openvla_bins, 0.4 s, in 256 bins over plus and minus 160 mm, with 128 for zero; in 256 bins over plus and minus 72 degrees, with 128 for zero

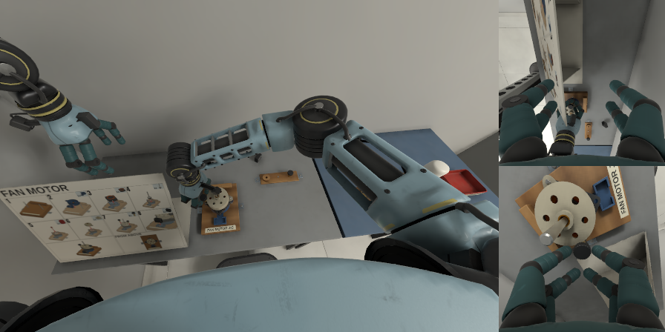R -176 101 578, -8 51 86, -34 79 -51, 27, tips 18 -22 131, 19 22 131, -19 10 128, -19 -10 128. L -358 -29 418, 0 54 84, -11 -84 54, 77, tips 18 47 131, 19 -47 131, -19 -47 131, -19 46 131. Base. Head -8 57. Camera 1452, 0 -54 -84

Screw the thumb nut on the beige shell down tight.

132 138 122 128 80 52 60 128 129 128 128 127 128 128 135 130 128 120 131 128 128 128 128 128 128 176 128 128 128 128 128 128 128 128 128 128 128 128 128 128 128 128 128
